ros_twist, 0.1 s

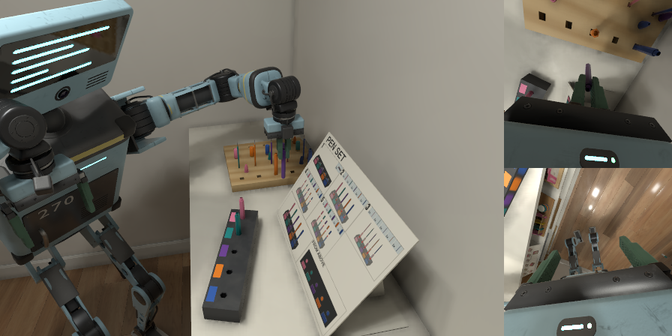R 347 -115 1065, 0 0 -100, 0 -100 0, 110. L 452 501 951, 0 0 -100, 64 77 0, 11. Base. Camera 952 -259 1489, -54 65 -54, 79 62 -4

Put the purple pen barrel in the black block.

right_twist: {linear: {x: 0.000, y: 0.000, z: 0.000}, angular: {x: 0.00, y: 0.00, z: 0.00}}
right_gripper: {position: 0.110}
left_twist: {linear: {x: 0.048, y: -0.231, z: 0.012}, angular: {x: 0.01, y: 0.02, z: 0.10}}
left_gripper: {position: 0.000}
cmd_vel: {linear: {x: 0.000, y: 0.000}, angular: {z: 0.00}}
